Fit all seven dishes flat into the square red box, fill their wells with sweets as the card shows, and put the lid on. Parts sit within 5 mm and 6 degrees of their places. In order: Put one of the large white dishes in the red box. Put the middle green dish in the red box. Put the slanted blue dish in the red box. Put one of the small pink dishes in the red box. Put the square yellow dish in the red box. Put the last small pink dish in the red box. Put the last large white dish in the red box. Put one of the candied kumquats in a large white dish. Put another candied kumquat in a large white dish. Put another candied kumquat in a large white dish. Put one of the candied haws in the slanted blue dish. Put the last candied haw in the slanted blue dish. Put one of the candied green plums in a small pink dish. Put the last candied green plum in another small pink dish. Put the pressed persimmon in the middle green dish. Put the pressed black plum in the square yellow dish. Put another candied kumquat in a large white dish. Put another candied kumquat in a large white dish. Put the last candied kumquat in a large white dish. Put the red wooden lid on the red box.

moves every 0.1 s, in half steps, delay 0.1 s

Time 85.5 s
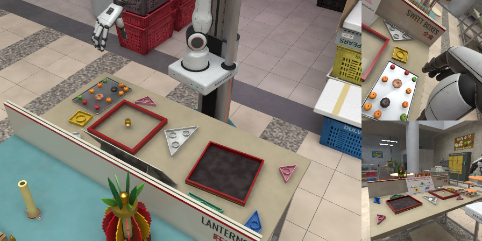C541 R417761711500600500433500426136t521485675i530648677m506649678r482650673l460647646e537680742

hold
B500502500
B501509502
B502517503
B503526504
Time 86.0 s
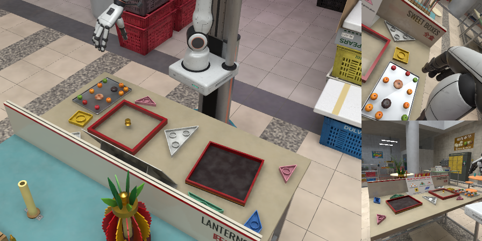C541 R418761709500600500433500426136t521485675i530648677m506649678r482650673l460647646e538680741

B503534506
B504542508
B504548509
B505554509
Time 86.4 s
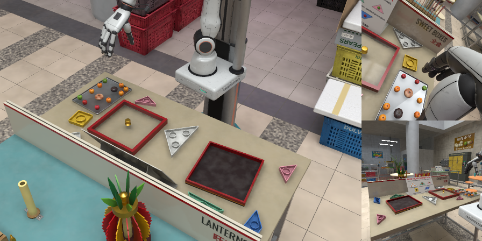C541 R430761695500600500435500424136t521485675i530648677m506649678r482650673l460647646e548680730

B505559510
B506564511
R504498498 B506566512
B506568512
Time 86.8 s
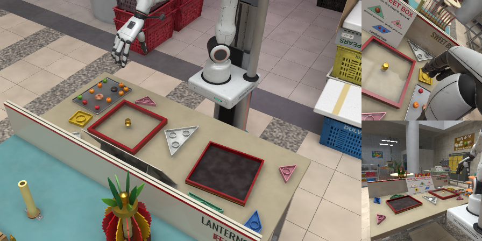C541 R450761672500600500437500422136t521484675i530648677m506649678r482650673l460647646e566680712

B506571513
B506571513
B506568512
B506566511
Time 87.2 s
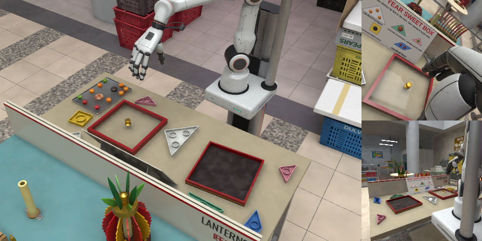C541 R475761646500600500440500420136t521484675i530648677m506649678r482650673l460647646e588680691

B506563511
B505557511
B505552510
B504547508
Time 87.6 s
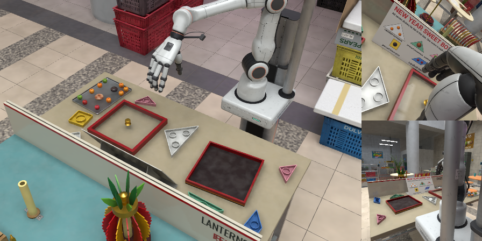C541 R496761624500600500443500418136t521484675i530648677m506649678r482650673l460647646e609680672

B503540507
B503533506
B503525504
B502515503
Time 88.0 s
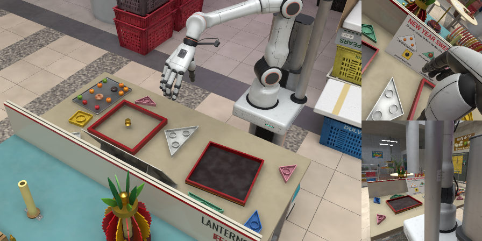C541 R510761611500600500444500417136t521484675i530648677m506649678r482650673l460647646e623680661

B500507501
hold
hold
hold
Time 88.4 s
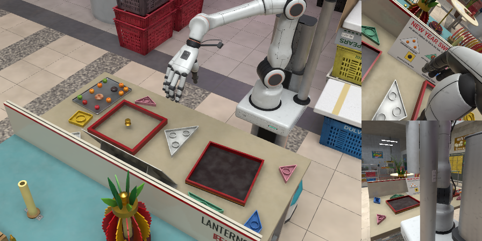C541 R513761609500600500445500417136t521484675i530648677m506649678r482650673l460647646e627680658

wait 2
Ri499500500m500495500
Ri496500500m500466495r500478502l501493503
Ri494500500m501428470r500439488l503462509
Ri493500499m502430444r503414448l509420487
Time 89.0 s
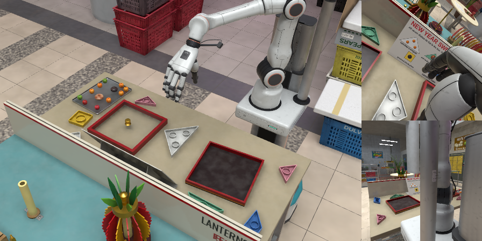C541 R512761609500600500445500417136t521485675i528648677m506636677r482643674l461645647e627680658

Rm503459442r503438427l509420448
Rm502486467l505457436
Rm501496489r501498479
Rm500498492r501500496l500504487
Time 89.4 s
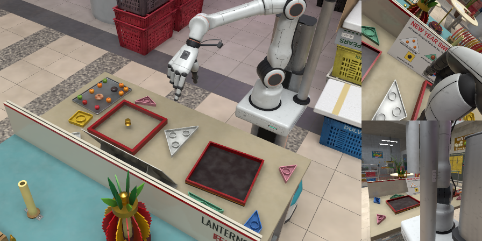C541 R512761609500600500444500417098t521484675i522643678m508564613r485556603l469553602e627680658

Rt500501500i499500500m500499494r501501494l501501494
R498510498t500507501i500494500r500501494
R492524494t500512501i500490500
R484548488500498500500t500515501i501489500l500500499
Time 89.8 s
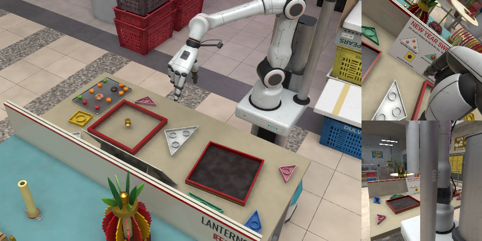C541 R512762609500600500445500417093t522487676i521641678m509562606r486557595l470555586e626680658

R478568484500496500500t500513500i500489499
R476580480t500512500i500489500
R476582480500498502500t500512500i500488500
R480564484498498502500t500512500i500488500
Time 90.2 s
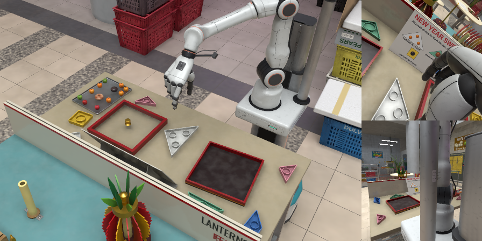C541 R508775606501600500446501416067t522505677i521625678m509562606r486557594l470555585e617680656

R488542490498498502500t500511500i500495500
R494518496t500503500i500496500
Rt500503500
R502500500t500501500
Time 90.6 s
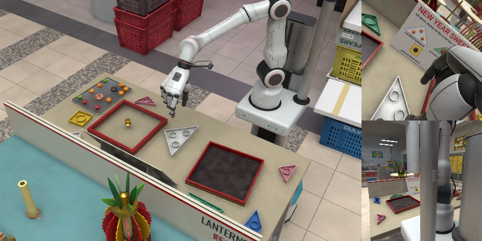C541 R504785603501600500447500415049t522518677i521614678m509562606r486557594l470555585e610680655

Rt500509499i501491499m500500497r500500497l501500498
Rt500502500i500499500m500501500r500501500l501500500
Rm500500501r500500501l500500501
Rl500500501
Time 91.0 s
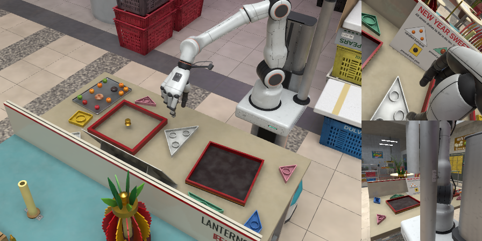C541 R504786603500600500447500415040t522523676i522608678m509562604r486557592l470555584e610680655

R500496500
hold
hold
hold
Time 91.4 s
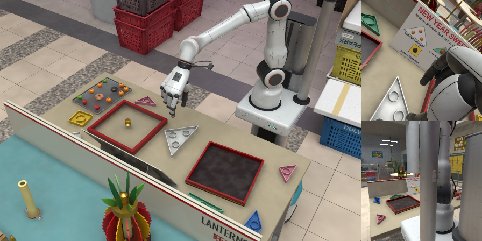C541 R504785603500600500447500415045t522521677i522612678m509562606r486557594l470555585e610680655

R502502502
R502510502e500510500
R502522500e500524500
R502536500e500536500
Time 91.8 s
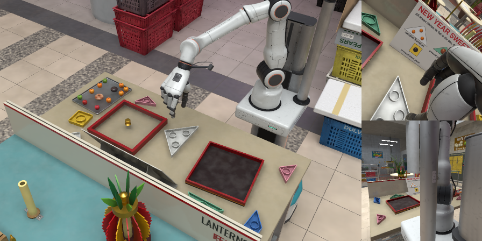C541 R504787603500600500447500415045t522521677i522612678m509562606r486557594l470555585e610681655

R500546500e496542500
R500550500e496544500
R500548500e498544500
R502542500e500542500
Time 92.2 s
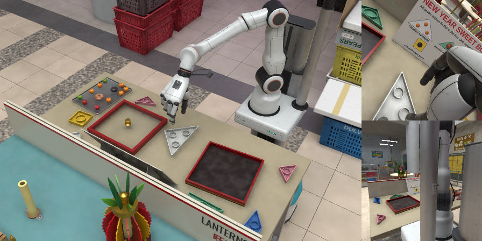C541 R504797603500600500447500415045t522521677i522612678m509562606r486557594l470555585e609690654

R502540502e500542500
R500536502e502540500
R500536500e500540500
R500540500e500540500
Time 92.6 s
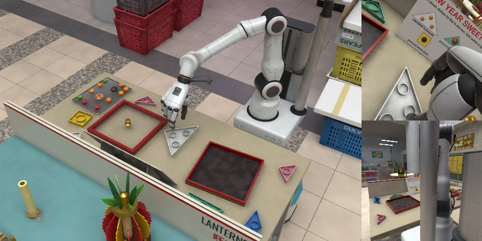C541 R504806603500600500447500415045t522521677i522612678m509562606r486557594l470555585e609699655

R502540500e500540500
R502540500e500540500
R502536500e502540500
R500530500e504540500
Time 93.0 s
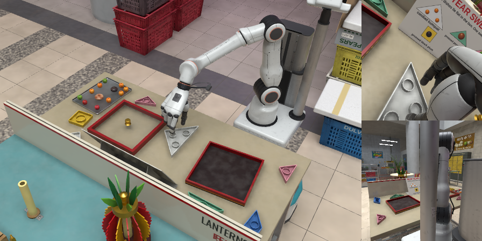C541 R504815603500600500447500415045t522521677i522612678m509562606r486557594l470555585e609707654

R500520502e506536502
hold
hold
hold
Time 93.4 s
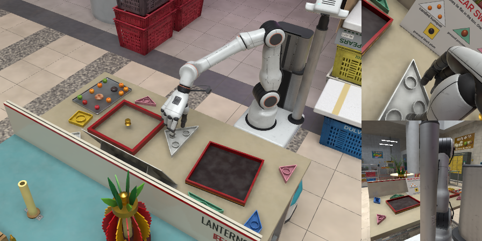C541 R504818603500600500447500415045t522521677i522612678m509562606r486557594l470555585e610714655

R502504500
hold
R502502498
R510508494
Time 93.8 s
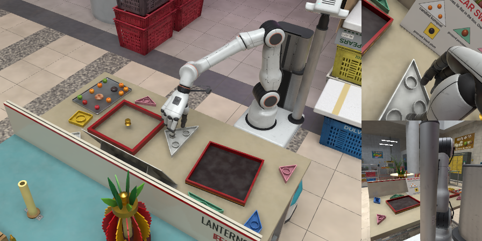C541 R504819603500600500447500415045t522521677i522612678m509562606r486557594l470555585e610714655

R516518490500502500500
R518520486
R518520488500502500500
R512520494
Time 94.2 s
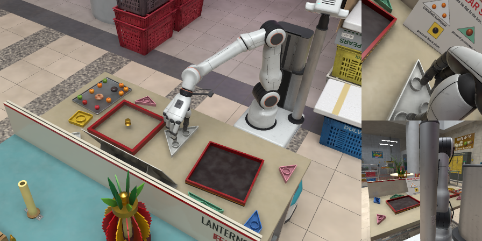C541 R508823601500600500446500416045t522521677i522612678m509562606r486557594l470555585e611714655

R504518498
R500518500
R500516500
R502514502
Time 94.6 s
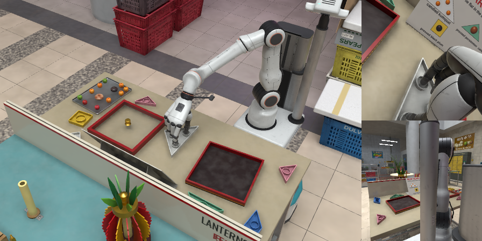C541 R508827600500600500446500416045t522521677i522612678m509562606r486557594l470555585e610714654

R502510500
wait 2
Rt500505500i500497500
R502506502t500507500i500495500
hold
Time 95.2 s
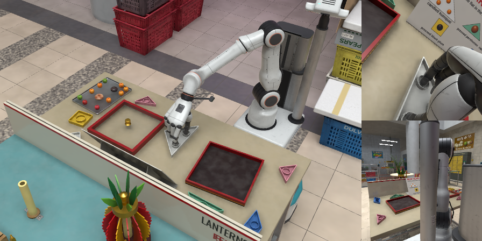C541 R508828600500600499446499416044t522521677i521611678m509562606r486557594l470555585e609714654

Rt500501500i500495500
Ri500495500
hold
Ri500495500
Ri500495500
Ri500495500
Ri500494500
Rt499503500i500498500
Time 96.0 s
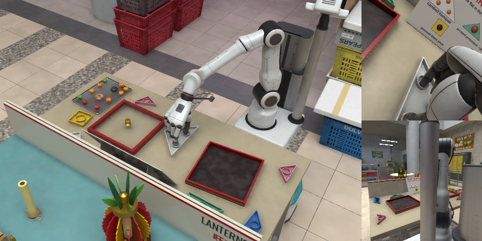C541 R508828600500600499446499416040t522522677i521605678m509562606r486557594l470555585e609714654

Rt500509499i501492499m500500498r500500498l500500498
Rt501515498i502487497m500499495r500500496l501500496
Rt501517498i502484497r500500496l501501496
Rm500500495r500500496l501501496
Rt500517498i501484498m500500495r500500496l501501496
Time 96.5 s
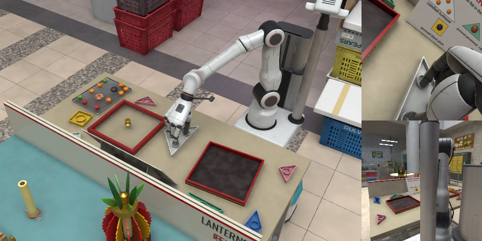C541 R508828600500600499446499416037t522524677i522604678m509561601r486557590l470556581e609714654

Rm500500496r500501496
Rt501516498i502484497m500500496r500501496l500501497
Rm500500496r500501496l500501497
R502498502m500500496r499501496l500501497
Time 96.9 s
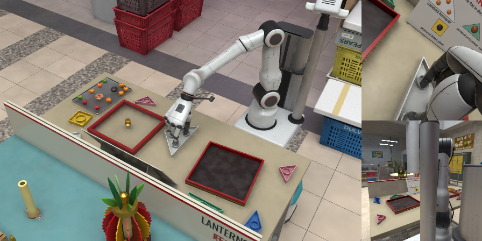C541 R508828600500600499446499416037t521524677i521604678m509561595r486557585l470557576e609714654

R502488500m500501496r499501497l500501497
R500472500
R500458500m500502498r500502498l500501498
R500450500
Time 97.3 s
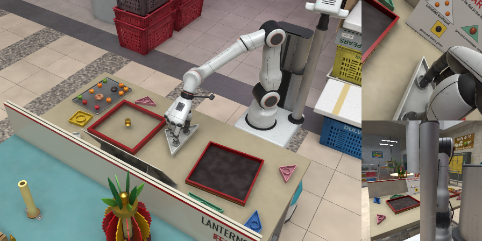C541 R508824600500600500446500416038t522524677i522604678m509562590r486558581l469559573e611714654

R500456500
R500472500m500501499r499502499
hold
hold
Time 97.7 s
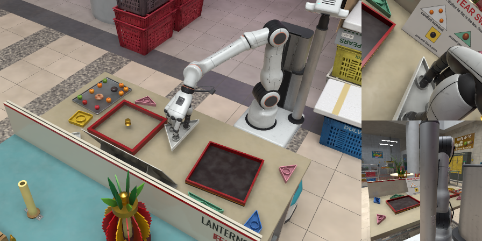C541 R508817600500600500446500416039t522524677i522604678m509564589r486561579l469559572e614714655

hold
hold
R510496490502508500500
R520494476502514500500
R529494464500520502500
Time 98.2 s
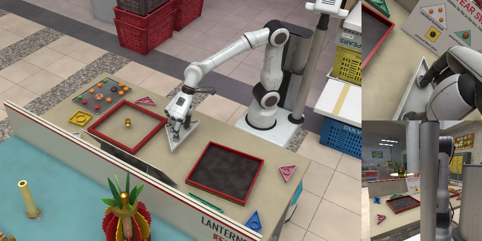C541 R510817599500600500443501418039t522524677i522604678m509564589r485561579l469559572e615714655

R535496457500526502500
R539498453502528500500
R535498455502526502500
R533498457500524502500
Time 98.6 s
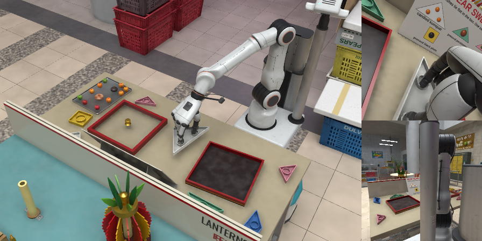C541 R517817590500600502428501430039t522524677i522604678m509564589r485561579l469559572e622714658

R531496460500522500500
R531498460500524500500
R531498458500524500500
R533498457500524500500
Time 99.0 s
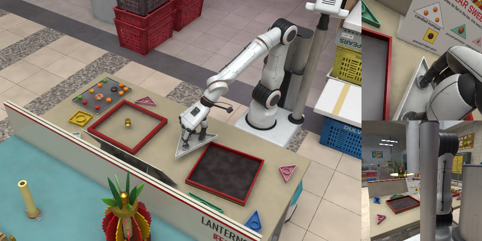C541 R524817581500600502417501444039t522524677i522604678m509564589r485561579l469559572e625714661

R533498455500524500500
R533500457500524500500
R537500451502528500500
R549500435502538500500
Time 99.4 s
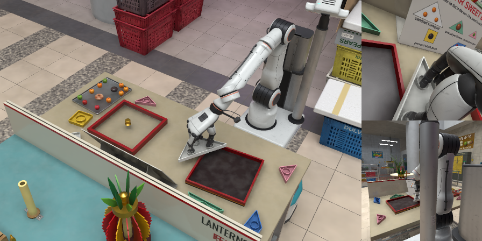C541 R531816571500600502408501461039t522524677i522604678m509564589r485561579l469559572e623714661

R559498423502546500500
R565498415502548500500
R567500411502550500500
R567502409502552498500
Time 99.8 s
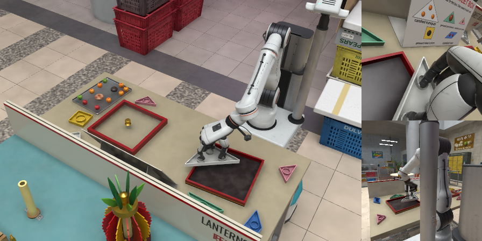C541 R544816554499600503400500495039t522524677i522604678m509564589r485561579l469559572e616714651

R567502413504550496500
R563504421504546496500
R555506431502542496500
R539502449500530496500
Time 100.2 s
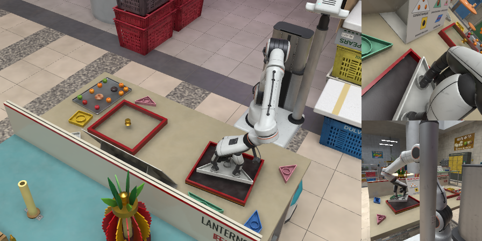C541 R558816536500600504405499531039t522524677i522604678m509564589r485561579l469559572e612719627

R524500470500518496500
R510508488
R502516500500502496500
R500510504
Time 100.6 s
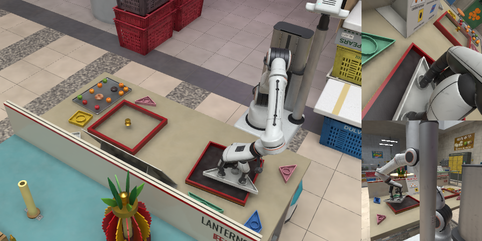C541 R563818530502600504410500543039t522524677i522604678m509564589r485561579l469559572e612724616

hold
R500498502
hold
hold
Rt502517497i501485497
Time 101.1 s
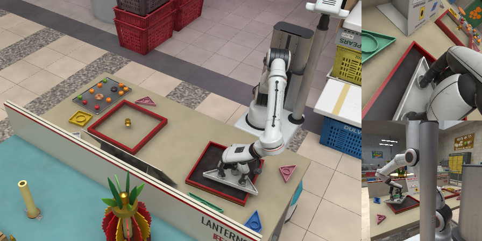C541 R563819530503600504410501543039t522524677i522604678m509564589r485561579l469559572e611724615

R500496504
hold
hold
R498498504
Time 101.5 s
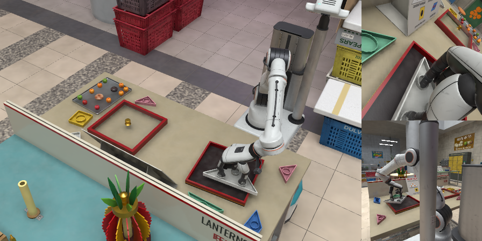C541 R563819530503600504410501543038t523524676i521604678m509564589r485561579l469559572e611724615

R492498502
R482496498
R468496494t500516498
R456498491
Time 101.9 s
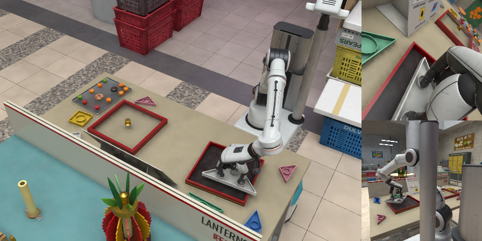C541 R561819530503600504410501543038t523524676i521604678m509564589r485561579l469559572e611724615

R450500491
R452498491498498502500
R462498493
R478498496
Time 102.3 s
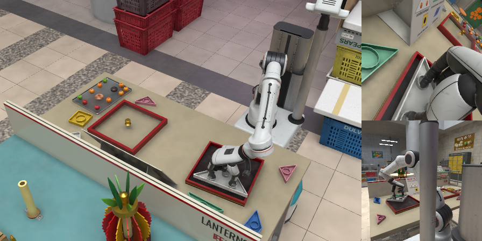C541 R551819527503600504409501542039t523524677i521604678m509564589r485561579l469559572e607727612

R488500500
R496506502
R500512502
R502516502
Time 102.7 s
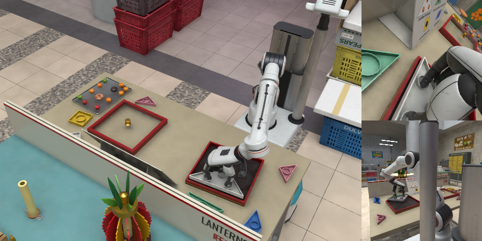C541 R548820527502600504409501542039t523524677i521604678m509564589r485561579l469559572e606727611

R500518502t499516498
R500516502
R500512500
R498504500
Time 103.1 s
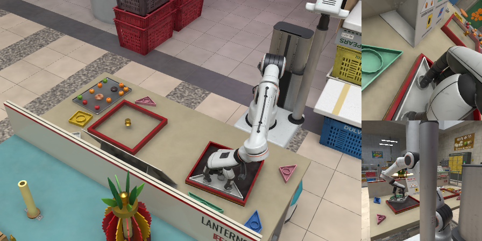C541 R548825526502600504409500542039t522524677i521604678m509564589r485561579l469559572e606728610

R498502498
R498502498
R498500498
hold
